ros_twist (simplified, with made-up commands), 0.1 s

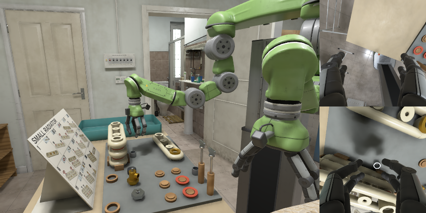R 437 -412 128, 0 0 -100, -10 100 0, 44, tips 18 -31 147, 18 29 147, -18 29 147, -18 -29 146. L 460 252 210, 0 0 -100, 0 -100 0, 126, tips 18 74 147, 18 -74 147, -18 -74 147, -18 74 147. Base. Camera 849 405 458, -55 -81 -21, -82 57 -2

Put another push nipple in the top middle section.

right_twist: {linear: {x: 0.037, y: 0.061, z: -0.124}, angular: {x: 0.00, y: -0.02, z: -0.59}}
right_gripper: {position: 0.044}
right_thumb: {thumb_x: 0.000, thumb_y: 0.000, thumb_z: 0.000}
right_index: {index_x: 0.000, index_y: 0.000, index_z: 0.000}
right_middle: {middle_x: 0.000, middle_y: 0.000, middle_z: 0.000}
right_ring: {ring_x: 0.000, ring_y: 0.000, ring_z: 0.000}
left_twist: {linear: {x: 0.000, y: 0.000, z: 0.000}, angular: {x: 0.00, y: 0.00, z: 0.00}}
left_gripper: {position: 0.126}
left_thumb: {thumb_x: 0.000, thumb_y: 0.000, thumb_z: 0.000}
left_index: {index_x: 0.000, index_y: 0.000, index_z: 0.000}
left_middle: {middle_x: 0.000, middle_y: 0.000, middle_z: 0.000}
left_ring: {ring_x: 0.000, ring_y: 0.000, ring_z: 0.000}
cmd_vel: {linear: {x: 0.000, y: 0.000}, angular: {z: 0.00}}
